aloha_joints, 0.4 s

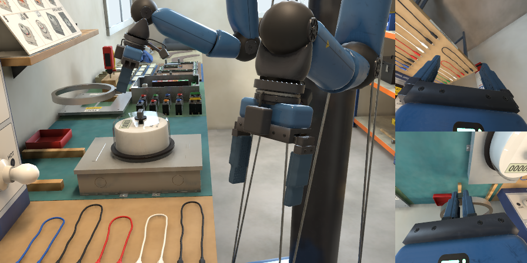R joints 24 -14 131 -2 -96 4, 380 -359 212, 32 -19 -93, 49 87 -1, 13. L joints 11 10 106 0 -101 -11, 526 305 203, 24 5 -97, -1 100 5, 94. Torso joints 845. Base. Camera 918 635 475, -60 -72 -35, -76 64 -3
[0.198, 0.166, 1.845, -0.001, -1.762, -0.197, 1.00, 0.422, -0.237, 2.282, -0.038, -1.669, 0.072, 0.13, 0.845, 0.000, 0.000, 0.000]

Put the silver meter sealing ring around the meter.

[0.198, 0.166, 1.845, -0.001, -1.762, -0.198, 1.00, 0.003, -0.297, 2.389, -0.208, -1.767, 0.499, 0.00, 0.845, 0.000, 0.000, 0.000]
